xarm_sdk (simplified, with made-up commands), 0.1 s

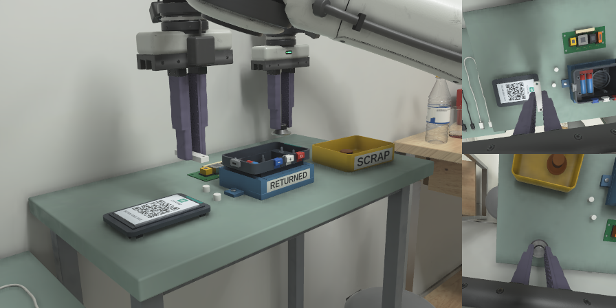R 580 -182 52, 0 0 -100, 31 95 0, 23. L 517 209 89, 0 0 -100, -28 -96 0, 13. Base. Camera 97 722 257, 55 -80 -26, -83 -56 -3
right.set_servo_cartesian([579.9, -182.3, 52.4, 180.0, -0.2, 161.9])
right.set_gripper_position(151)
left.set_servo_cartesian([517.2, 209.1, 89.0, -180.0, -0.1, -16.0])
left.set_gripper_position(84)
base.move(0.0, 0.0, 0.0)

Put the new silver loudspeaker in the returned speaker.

right.set_servo_cartesian([570.9, -162.8, 84.9, 179.9, -0.1, 154.1])
right.set_gripper_position(0)
left.set_servo_cartesian([517.3, 209.2, 89.0, -180.0, 0.0, -15.9])
left.set_gripper_position(0)
